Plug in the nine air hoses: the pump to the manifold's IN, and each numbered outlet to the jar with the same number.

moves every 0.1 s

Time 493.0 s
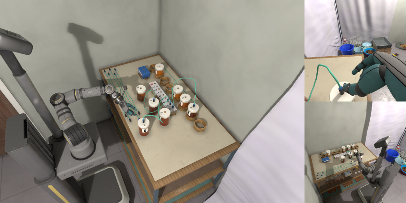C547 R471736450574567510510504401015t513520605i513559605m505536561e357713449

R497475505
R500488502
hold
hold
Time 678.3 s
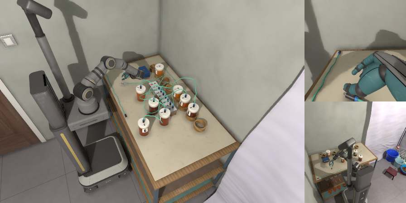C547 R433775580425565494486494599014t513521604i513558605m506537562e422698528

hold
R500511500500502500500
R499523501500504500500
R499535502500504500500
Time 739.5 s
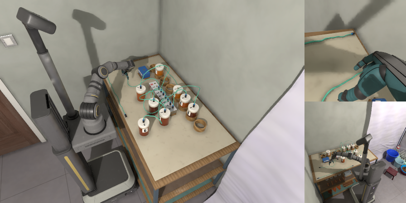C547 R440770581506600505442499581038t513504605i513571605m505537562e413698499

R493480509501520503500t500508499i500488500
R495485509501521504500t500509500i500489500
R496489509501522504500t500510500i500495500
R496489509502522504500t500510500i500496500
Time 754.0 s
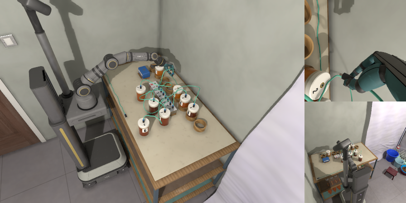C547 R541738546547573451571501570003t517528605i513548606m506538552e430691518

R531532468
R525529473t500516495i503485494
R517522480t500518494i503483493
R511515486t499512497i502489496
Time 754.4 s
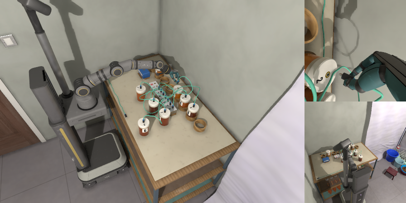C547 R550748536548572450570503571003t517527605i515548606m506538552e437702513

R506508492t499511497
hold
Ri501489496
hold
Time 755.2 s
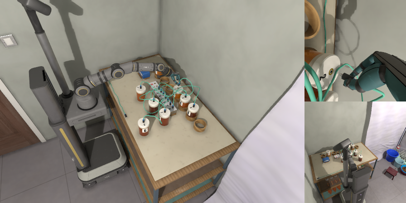C547 R552750534548572450570502571003t516527605i513548606m506538552e438704512

hold
hold
R499500500
hold
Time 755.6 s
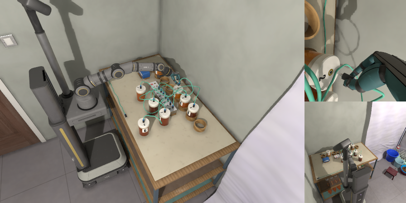C547 R552750535548572450570502571003t516527605i513548606m506538552e438704512

hold
hold
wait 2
R500501500498501499500
R499504501496502498500
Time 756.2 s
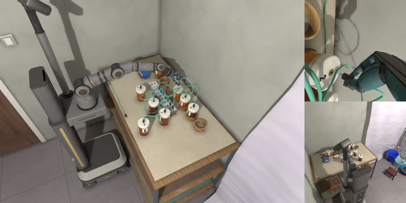C547 R551750534548571450571502571003t516527605i513548606m506538552e438704513

R497507503493503496500
R496508504492504495500
R497508504492504494500
R499507503493504495500
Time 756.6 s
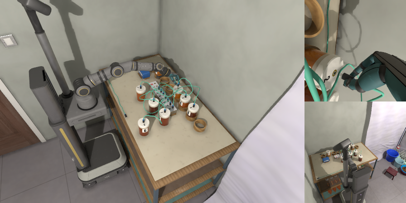C547 R550753535550564442574504567003t516527605i513548606m506538552e437705518

R501506500495503496500
R503505497496502498500
hold
hold
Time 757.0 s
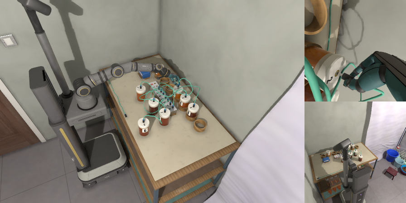C547 R551755535550559437576505565003t516527605i513548606m506538552e437709520

hold
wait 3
R501501500
R501503500
R501505499
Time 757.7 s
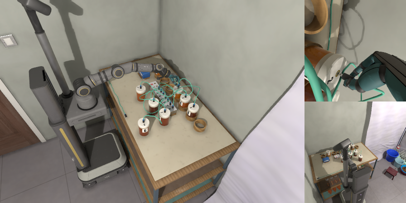C547 R551755535550559437576506565003t516527605i513548606m506538552e437710520

R500506499
R500505499
R500504500
Rt501512496i502488496
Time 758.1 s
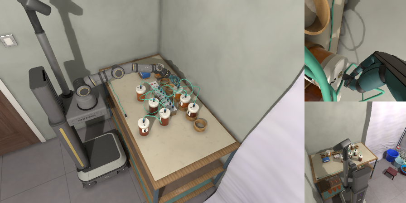C547 R551757535550559437576505565003t515527605i513548606m506538552e437711520

Rt502514495i503486494
Rt502516494i503484493
Rt502518493i503482492
Rt502520492i503480491
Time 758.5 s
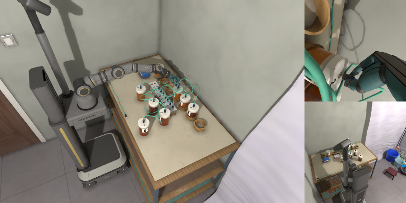C547 R551757535550559437576505565003t515528605i515549606m506538552e437711520

Rt503524490i504475488
R499502498502500499500t504528487i504471484
R499502498503500497500t504529486i506471484
R499504498504500497500
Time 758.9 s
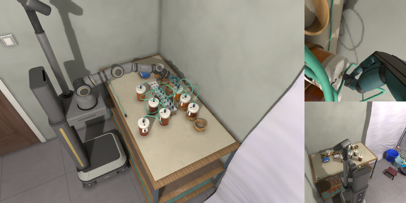C547 R551757535552559438576502565002t516528605i513548606m506538552e436709520

R499507497504500497500
R500509498
R500512497
R500512498
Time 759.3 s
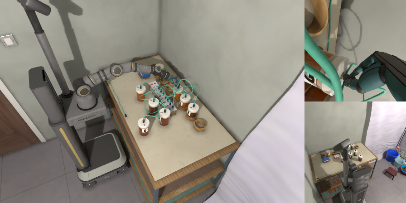C547 R551758535553560440575498566002t514529604i513548606m506538552e435708522

R500512498
hold
hold
hold
Rt507528487
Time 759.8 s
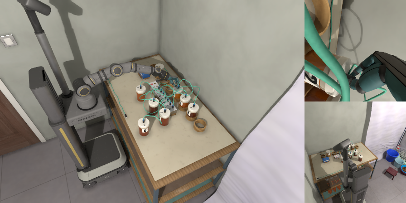C547 R551759535553560440575499566002t514529604i513549606m506538552e435709522

R501507498
R501505498
R501503499
R501501499
R501500499
R500500499
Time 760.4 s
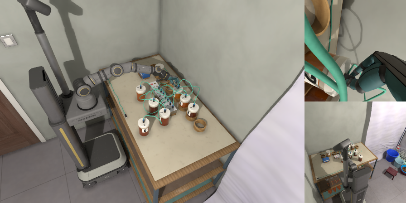C547 R551759535553560440575499566002t515529604i513548606m506538552e435709522

R500500499
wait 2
Rt503515495i503484494
Rt499500500i500499500
Rt500499500i500501500
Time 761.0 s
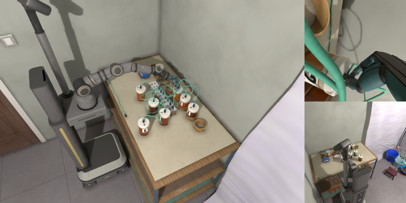C547 R551759535553560440576499566003t516528605i514549606m506538552e435708522

R500501500t500499500i499501500
R498498502t501498499i500501499
R496494505t501498499i500502499
R492487509t499492500i499509499m500499504
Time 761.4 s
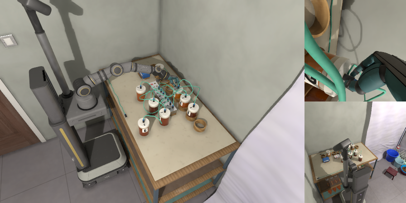C547 R550758535553560440576499565006t516526604i513551606m506538552e435707523

R488481512t498494500m500499503
R483470515i500506500m500499507
R480460514t498499500i500501500
R480450509m500500505
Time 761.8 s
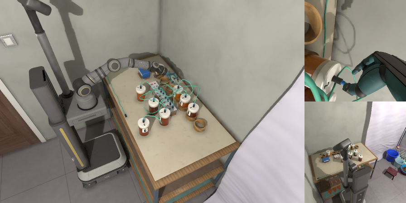C547 R545750540553560440576499566015t514520604i513559605m506536558e430699526

R481446503500500500500m500500502
R484450499m500500502
R487459498m500500502
R492475498
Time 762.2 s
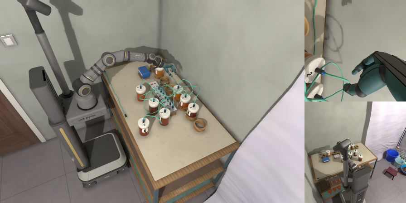C547 R539732541553560440575499566015t513520604i513558605m506536561e424687524

hold
hold
hold
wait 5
Rt502502500i500504501m499500501
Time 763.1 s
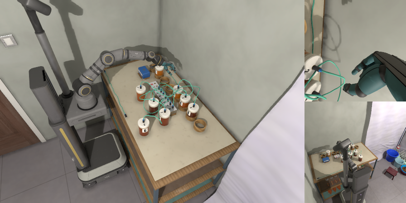C547 R538730541553560440575499566015t513520604i513558605m506536562e423685524

Rt518509499i500522500m499500513
Rt537525490i507544491m497525539
Rt542541477i512553479m497569538
R501499499t528546469i514544474m500592508
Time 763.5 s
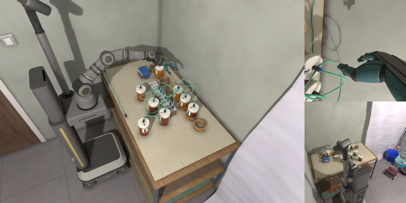C547 R538730541553560440576499566031t554547593i520606595m502574607e423685524

Rt510535475i511525478m502571489
Rt500517487m503537478
R500500499t498507495m501513487
Rt499502499
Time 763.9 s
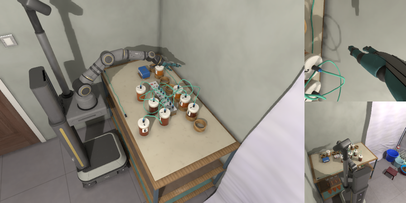C547 R539730541553560440575499566041t558573574i528622578m505630584e423685523

Rt500501499i501501500
hold
R498497500502501501500i499493509m500495506
R495493500505502503500i499490511m500490511
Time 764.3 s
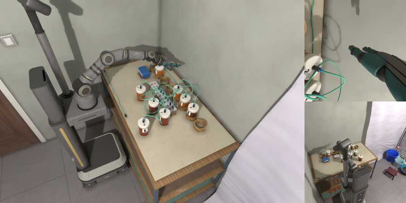C547 R538729541552561440576499565039t558573573i528620582m505630585e423685523

R490486502509504505500m500490511
R486480503513505507500i499491508m500489510
R483476506516506508500i498486510m500486510
R482474507518507509500i499491506m500490507
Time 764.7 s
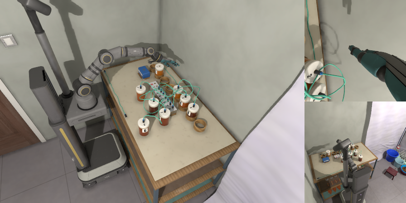C547 R533723542544573448580495560025t558573573i527606594m505615599e421681520

R482475509519507509500t499501500i499496503m500495503
R483476510518507509500t498502499i498489505m500486507
R485478510516505508500t497503499i497480508m500477509
R488481508514505506500i497479508m500474509
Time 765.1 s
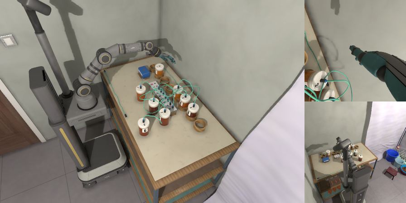C547 R527716546532587462585492553006t556575572i524591601m505597607e420677516

R492487506510503504500t501499500i501505498m500506497
R496493503506502502500
hold
hold
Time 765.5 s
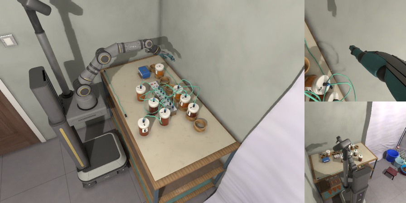C547 R525713548529590467586490550016t557574572i526599598m505606603e419676515

hold
hold
B500503500
B500511500
B500524500
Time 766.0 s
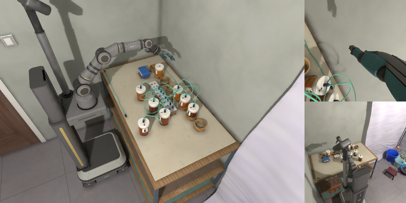C547 R525713550529590468586490550017t557574572i526600598m505607603e419676516

B500538500
B500549500
B500558500
B500565501
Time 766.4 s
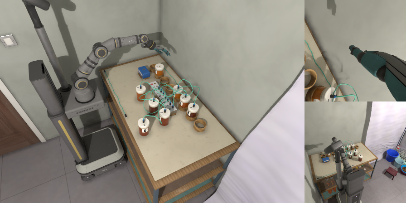C547 R516713568529590467586490550017t557574572i526600598m505607603e411676532

B500570501
B500571500
B500569500
B500564500
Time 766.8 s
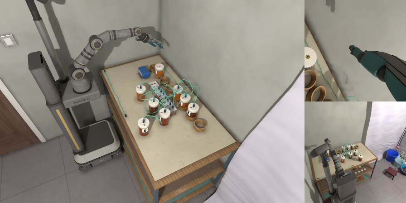C547 R504713594529590467586490550017t557574572i526600598m505607603e399676557

B500557501
B500547500
B500536500
B500523500
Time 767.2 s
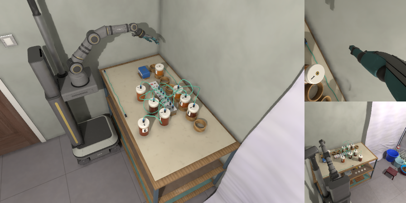C547 R496713610529590467586490550017t557574572i526600598m505607603e391676575

hold
hold
hold
hold
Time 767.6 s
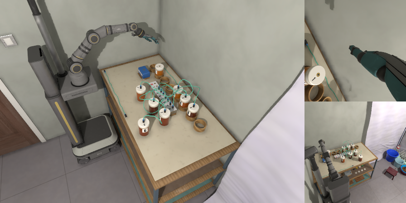C547 R496713610529590467586490550017t557574572i526600598m505607603e390676577

hold
hold
hold
hold
R500503500e500504500
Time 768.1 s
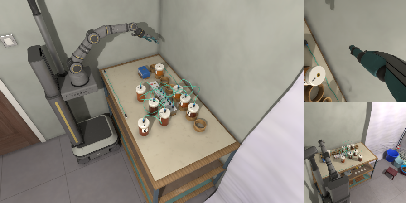C547 R496713611529590467586490550017t557574572i526600598m505607603e390676577

R500509500e500510500
R500517499e500518500
R500524499e500523500
R500530499e500526500
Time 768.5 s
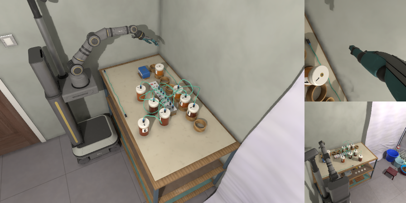C547 R496719610529590467586490550017t557574572i526600598m505607603e390681577

R500533500e500527501
R500531499e500527500
R500529499e500527500
R501526499e500527500
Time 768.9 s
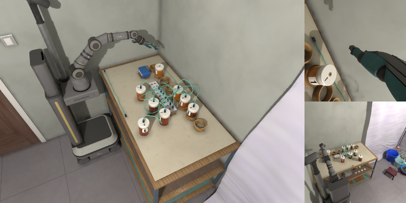C547 R496731610529590467586490550017t557574572i526600598m505607603e390690577

R501525500e500526500
R500524500e500525500
R500524499e500525500
R500524499e500526500
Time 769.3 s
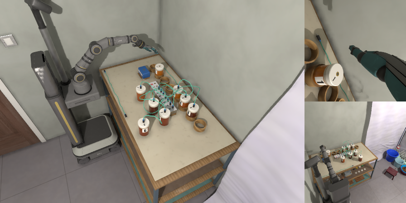C547 R496739610529590467586490550017t557574572i526600598m505607603e390699577

R500524499e500526500
R500526499e500526500
R500526499e500526500
R500525500e500526500
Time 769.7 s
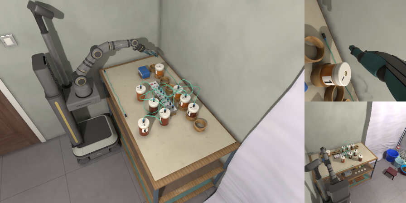C547 R496748610529590467586490550017t557574572i526600598m505607603e390708577

R500520500e501526500
R500514500e501521500
hold
hold
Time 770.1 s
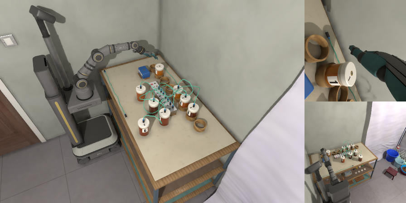C547 R496753611529590467586490550017t557574572i526600598m505607603e390716577

R501500499
hold
hold
hold
R497502504504501501500
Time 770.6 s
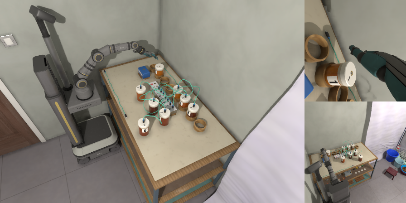C547 R496753610529590467586490550017t557574572i526600598m505607603e390716577

R493504508508503503500
R489506513514504505500
R487508516517505506500
R487511517520506506500
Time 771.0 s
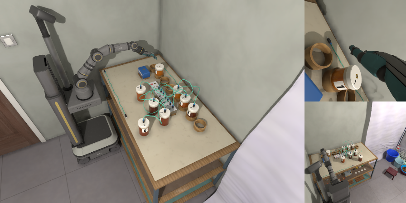C547 R492755615524595479588488545017t557574572i526600598m505607603e389714576

R487514518521506506500
R488514519522506505500
R489515519522505504500
R490515519522505504500
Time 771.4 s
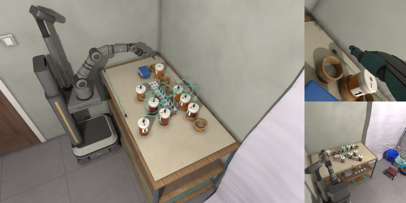C547 R488760622517599502592483535017t557574572i526600598m505607603e387712575

R491516519521505504500
R493514517519504503500
R494512514517503502500
R497509510513502501500
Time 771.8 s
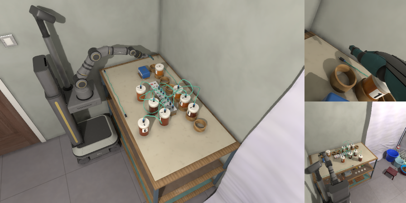C547 R485765629514596524594480526017t557574572i526600598m505607603e386711573

R498506507509502501500
R499504504505501500500
hold
hold
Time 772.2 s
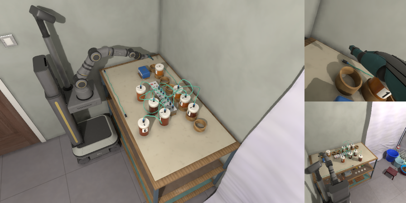C547 R484767631514594532595478523017t557574572i526600598m505607603e386710572

hold
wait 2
B502501500
B507501500
B511502500
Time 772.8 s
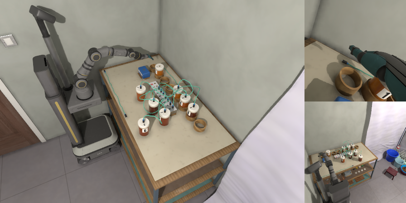C547 R485766632514594532595478523017t557574572i526600598m505607603e387710573

hold
hold
hold
hold
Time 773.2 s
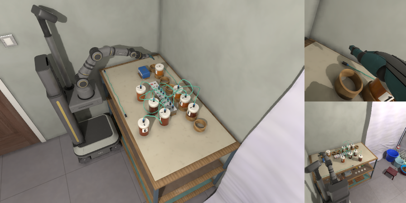C547 R487766633514594532595478523017t557574572i526600598m505607603e389710574

hold
R508504503
R517510506
R528519511
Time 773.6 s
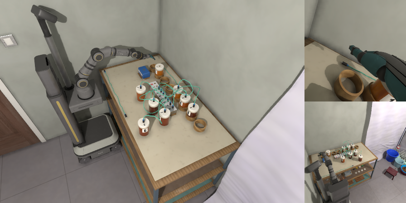C547 R490769634514594532595478523017t557574572i526600598m505607603e391712575

R534526513
R535532515
R533535514
R527534512
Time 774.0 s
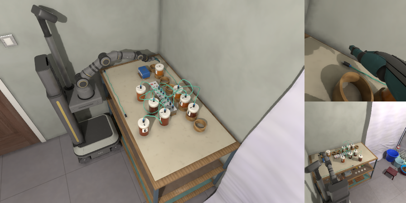C547 R501779639513594532595479523017t557574572i526600598m505607602e401726580

R523530510
R517523507
R512516505
R506509503
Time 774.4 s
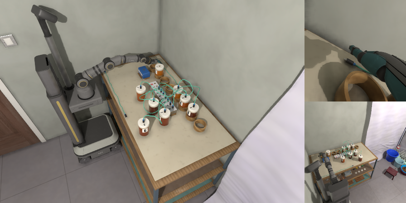C547 R507787642514594532595479523017t557574572i526600598m505607602e407740583

hold
hold
hold
R504503501
R508507502
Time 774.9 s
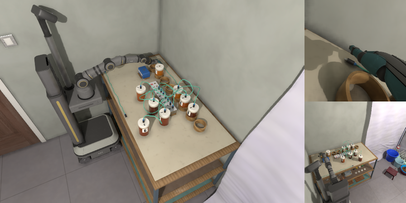C547 R508788642514594532595478523017t557574572i526600598m505607602e408742583

R510511502501500501500
R508512502
R504511501
R501509500
